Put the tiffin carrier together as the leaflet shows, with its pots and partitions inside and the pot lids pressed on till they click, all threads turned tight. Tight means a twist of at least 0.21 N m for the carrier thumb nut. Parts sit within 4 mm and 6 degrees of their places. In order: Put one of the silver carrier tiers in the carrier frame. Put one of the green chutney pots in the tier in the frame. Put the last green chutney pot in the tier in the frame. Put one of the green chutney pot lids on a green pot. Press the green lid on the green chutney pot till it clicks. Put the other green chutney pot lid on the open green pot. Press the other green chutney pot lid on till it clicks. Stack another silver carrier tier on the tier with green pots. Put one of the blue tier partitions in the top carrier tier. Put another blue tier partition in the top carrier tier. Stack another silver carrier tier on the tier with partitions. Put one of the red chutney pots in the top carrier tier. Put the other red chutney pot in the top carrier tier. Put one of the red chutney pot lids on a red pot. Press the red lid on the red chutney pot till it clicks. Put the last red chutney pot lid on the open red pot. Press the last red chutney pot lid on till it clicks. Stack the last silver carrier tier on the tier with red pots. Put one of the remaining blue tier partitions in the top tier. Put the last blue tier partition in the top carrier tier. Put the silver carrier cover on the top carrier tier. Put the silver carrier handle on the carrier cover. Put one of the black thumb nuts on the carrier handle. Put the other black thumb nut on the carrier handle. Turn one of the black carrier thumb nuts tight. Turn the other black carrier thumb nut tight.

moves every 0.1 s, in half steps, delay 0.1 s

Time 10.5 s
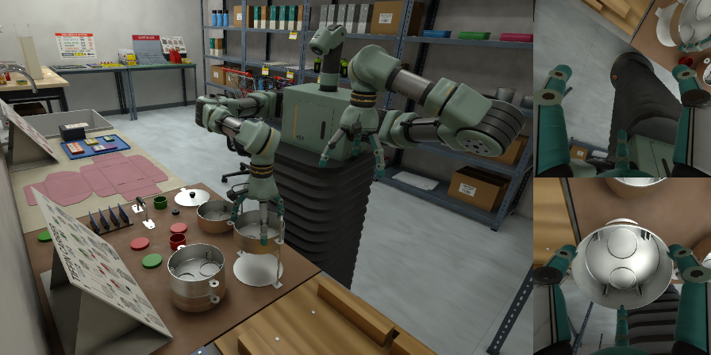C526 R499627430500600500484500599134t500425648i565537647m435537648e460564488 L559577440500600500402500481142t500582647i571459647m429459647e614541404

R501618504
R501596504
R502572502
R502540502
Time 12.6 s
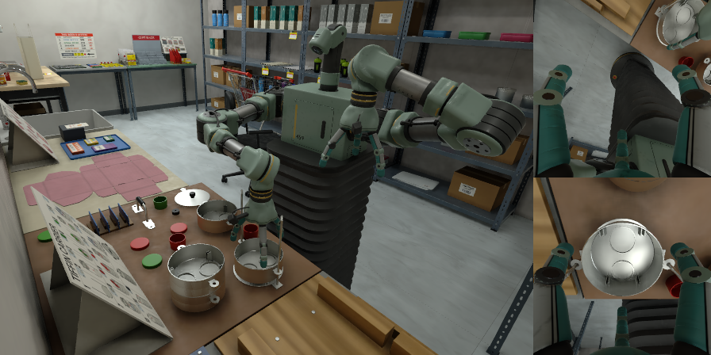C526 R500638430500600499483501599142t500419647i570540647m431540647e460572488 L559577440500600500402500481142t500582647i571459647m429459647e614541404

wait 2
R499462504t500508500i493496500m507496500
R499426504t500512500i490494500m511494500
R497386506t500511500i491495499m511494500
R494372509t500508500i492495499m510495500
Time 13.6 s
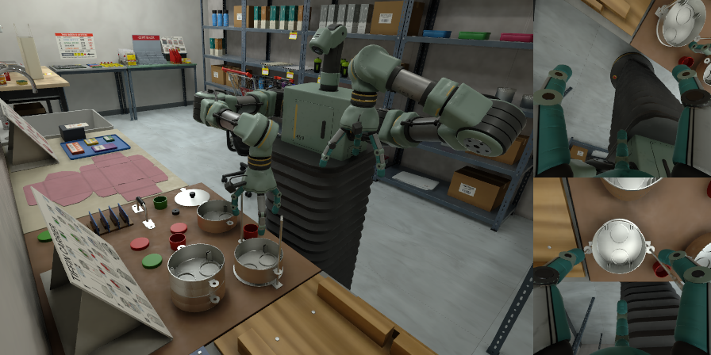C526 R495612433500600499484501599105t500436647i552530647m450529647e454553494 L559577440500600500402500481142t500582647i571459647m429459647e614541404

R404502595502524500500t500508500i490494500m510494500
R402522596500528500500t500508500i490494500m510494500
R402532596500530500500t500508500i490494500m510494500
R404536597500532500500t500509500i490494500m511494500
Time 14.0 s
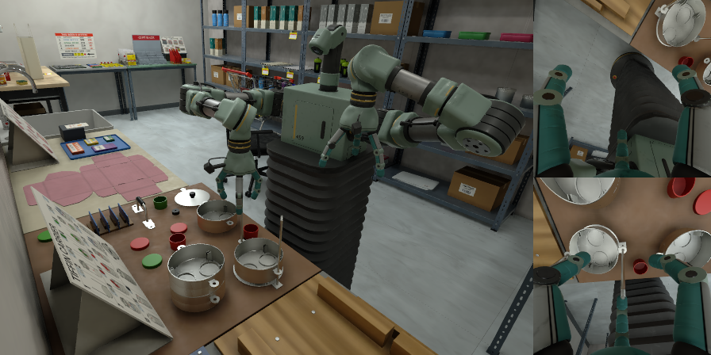C526 R480612448500600499496501600081t500445647i540523647m461522647e439556509 L559577440500600500402500481142t500582647i571459647m429459647e614541404

R404538597502532500500t500509500i489494500m511494500
R404538597502532500500t500511500i489494500m511494500
R402536596502530500500t500512500i489494500m511494500
R402538596500530500500t500513500i489494500m511494500
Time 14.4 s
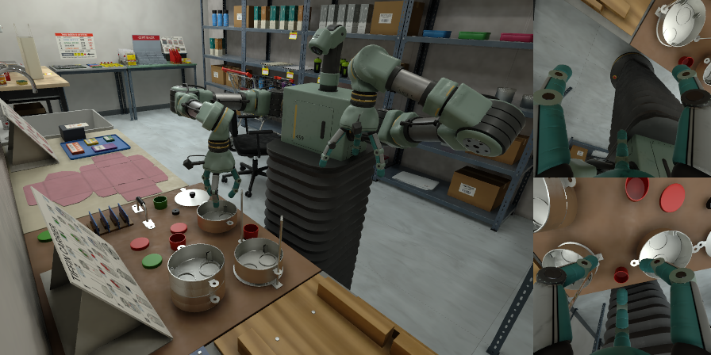C526 R464618463500600500514501599054t500457647i528516647m474515647e429560527 L559577440500600500402500481142t500582647i571459647m429459647e614541404

R402536596500530500500t500513500i489494500m507496500
R402536596500530500500t500514499i495497499m505497499
R404536597500532500500t500514499i495497499m503498499
R404536597500532500500t500503499i496498499m504498499
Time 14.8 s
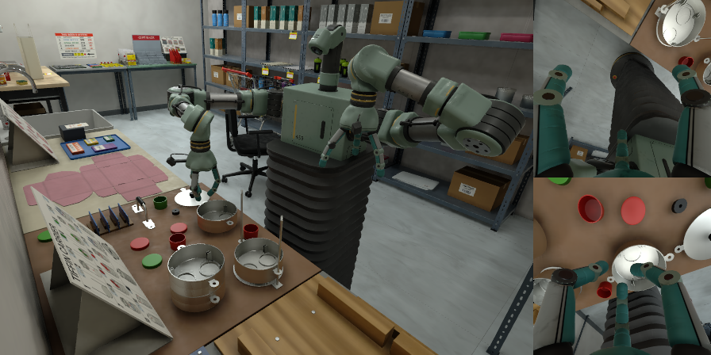C526 R448625478500600499531501595029t500474647i518510647m482510647e422565547 L559577440500600500402500481142t500582647i571459647m429459647e614541404

R404538597500532500500t500504498i489494496m510494496
R402538594502530500500t500502500i500499500m499500500
R402536594502530500500t500507498i495497497m505497497
R402536594500530500500t500500501i504502502m496502502
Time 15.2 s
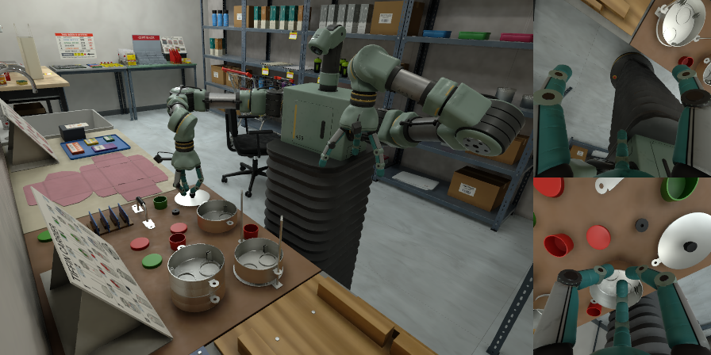C526 R432631494500600500547500588017t500480646i512507645m487507645e421568565 L559577440500600500402500481142t500582647i571459647m429459647e614541404

R404536595500530500500t500501500i499500500m501500500
R406536595500530500500t500504498i493496497m507496497
R411534590500528502500t500501500i499500500m501500500
R421530579500526502500t500504499i495497498m505497498
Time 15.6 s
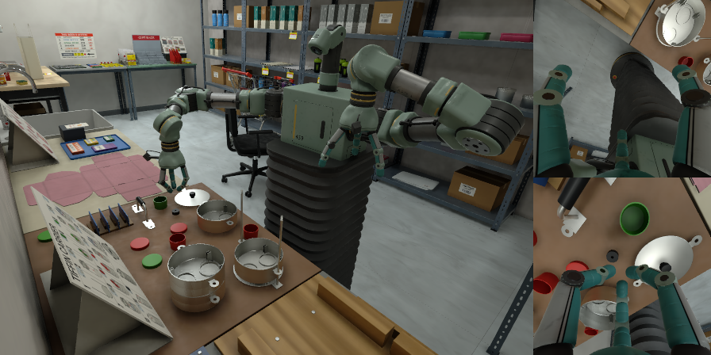C526 R416638509501600500561500579010t500483645i509506644m490506644e422571580 L559577441500600500402500481142t500582647i571459647m429459647e614541404

R446518553500518502500t500498502i507504503m494504503
R473508528
hold
hold
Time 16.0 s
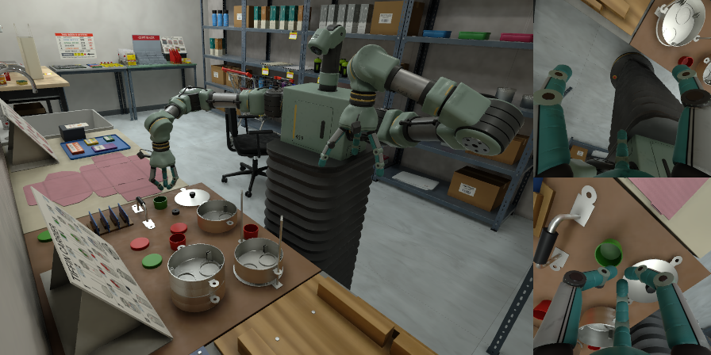C526 R407641517500600499569500573017t500482646i514508646m487508646e424572586 L558577441500600500402500481142t500582647i571459647m429459647e614541404

hold
hold
hold
hold
R504496499
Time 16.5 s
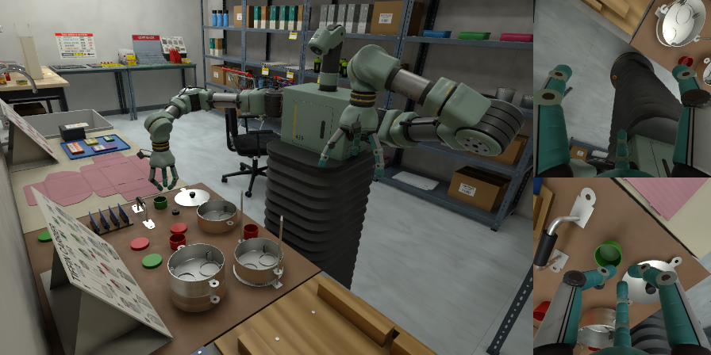C526 R407641517500600500569500572020t500482646i515509646m485509646e424572586 L559577441500600500402500481142t500582647i571459647m429459647e614541404

hold
hold
hold
R502498500
hold
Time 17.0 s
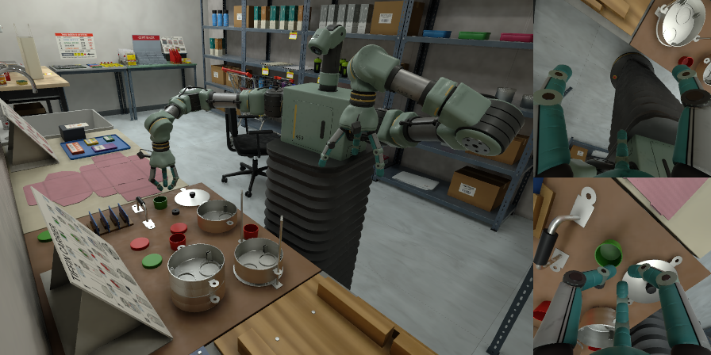C526 R407641517500600500569500572020t500482646i515509646m485509646e423572585 L559577441500600500402500481142t500582647i571459647m429459647e614541404

hold
R502516500
R502534498
R502552498
R500554498500500500500
R502548500
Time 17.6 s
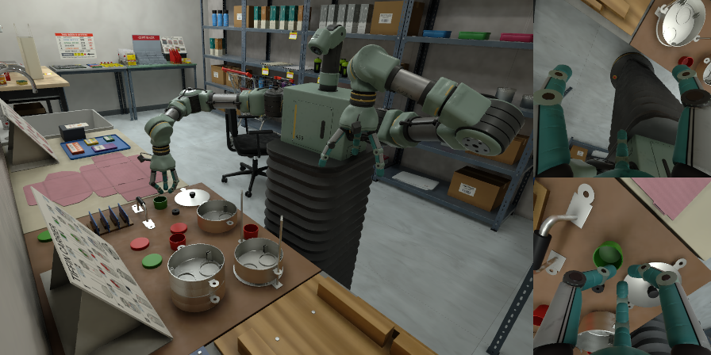C526 R408647516500600500569500573020t500482646i515509646m485509646e423575584 L559577441500600500402500481142t500582647i571459647m429459647e614541404

R502536502
R502522502
hold
hold
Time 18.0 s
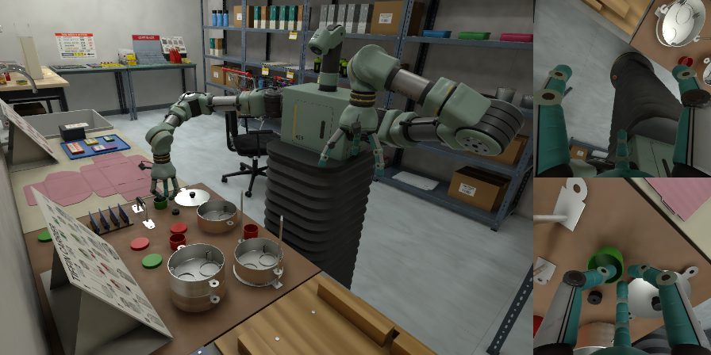C526 R407653517500600500569500572020t500482646i515509646m485509646e423577584 L559577441500600500402500481142t500582647i571459647m429459647e614541404

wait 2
Rt500505500i496498500m504498500
hold
Ri496498500m504497500
Rt500505500i496497500m504497500
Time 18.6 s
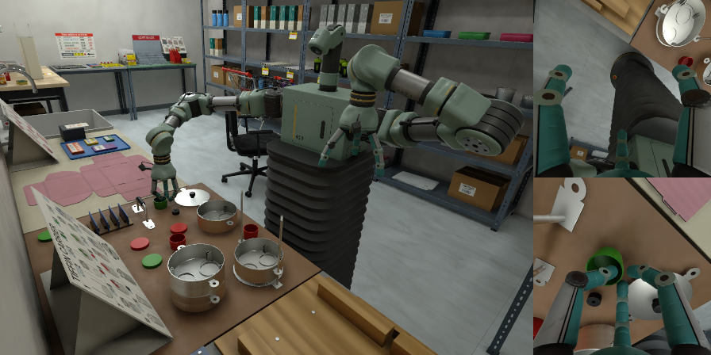C526 R407653517500600500569500572013t500486646i513508647m488507646e423577584 L559577440500600500402500481142t500582647i571459647m429459647e614541404

Ri496497500m504497500
Rt500505500i496497500m504498500
Rt500505500i495497500m504497500
Rt500502499i497498498m503498498
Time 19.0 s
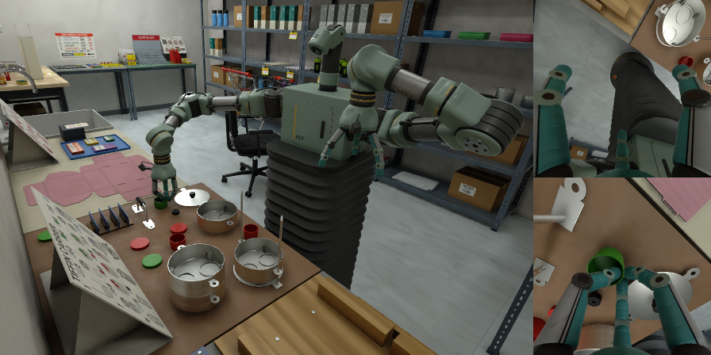C526 R407653517500600500569500572005t500490647i509505647m491505647e423577584 L559577441500600500402500481142t500582647i571459647m429459647e614541404

Rt500505497i494496496m507496496
Rt500508495i490494493m510494493
R502484500t500509495i491494494m510494493
R504462499t500509495m510493493
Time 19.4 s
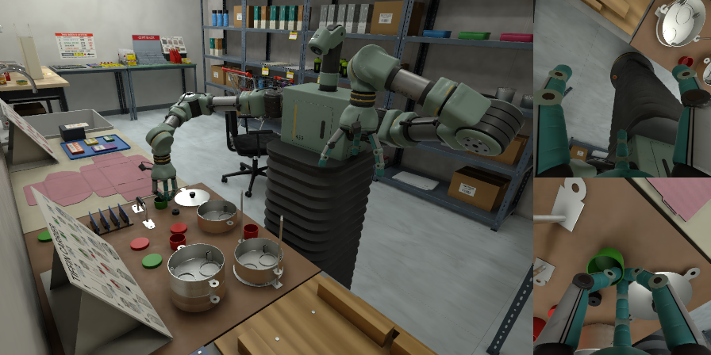C526 R407653517500600500569500572001t500491646i507505646m493505646e423577584 L559577440500600500402500481142t500582647i571459647m429459647e614541404

R512430492i492494495m509493494
R526402478500502500500
R544390459i492493495
R564392438
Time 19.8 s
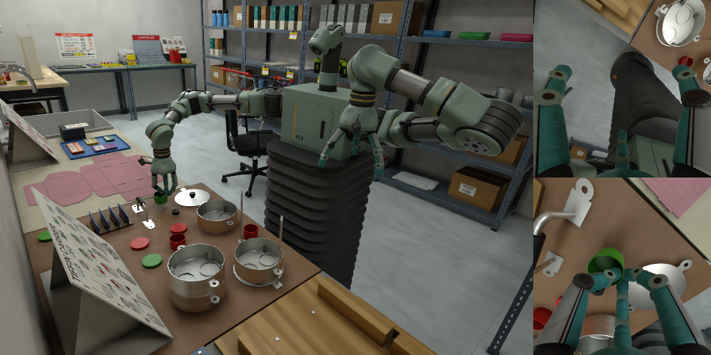C526 R409643515500600500569500572001t500491646i506505646m493505646e423572583 L558577441500600500402500481142t500582647i571459647m429459647e614541404

R581408423502502500500
R593426413502504500500
R598438408
R600444406
